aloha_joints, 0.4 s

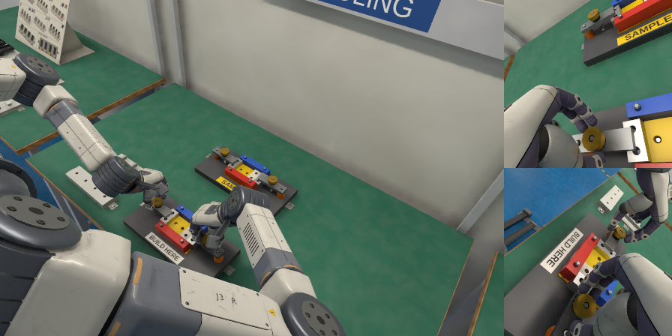R joints 41 43 -74 97 84 -52 -58, 414 -108 77, 0 -1 -100, -12 99 -1, 33, tips 15 22 124, 24 71 125, 6 71 125, -10 40 66, -21 39 59. L joints 58 28 -110 111 17 -90 123, 415 93 77, -1 0 -100, -93 -38 1, 33, tips 15 -23 124, 24 -71 125, 6 -71 126, -10 -40 66, -22 -39 59. Torso joints 856. Base. Camera 74 -478 832, 58 42 -70, 62 -78 4
[1.015, 0.487, -1.923, 1.944, 0.295, -1.579, 2.149, 0.34, 0.015, -0.023, 0.124, 0.024, -0.071, 0.125, 0.006, -0.071, 0.126, -0.010, -0.040, 0.066, -0.022, -0.039, 0.059, 0.719, 0.757, -1.294, 1.694, 1.470, -0.903, -1.005, 0.35, 0.015, 0.022, 0.124, 0.024, 0.071, 0.125, 0.006, 0.071, 0.125, -0.010, 0.040, 0.066, -0.021, 0.039, 0.059, 0.856, 0.000, 0.000, 0.000]

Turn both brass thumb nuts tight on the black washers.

[0.898, 0.356, -1.726, 1.781, 0.475, -1.886, 2.485, 0.34, 0.015, -0.024, 0.124, 0.024, -0.071, 0.125, 0.006, -0.071, 0.126, -0.010, -0.041, 0.065, -0.021, -0.039, 0.059, 0.831, 0.612, -1.345, 1.495, 1.658, -1.250, -1.562, 0.35, 0.015, 0.023, 0.124, 0.024, 0.070, 0.125, 0.006, 0.070, 0.125, -0.010, 0.040, 0.066, -0.021, 0.039, 0.059, 0.857, 0.000, 0.000, 0.000]
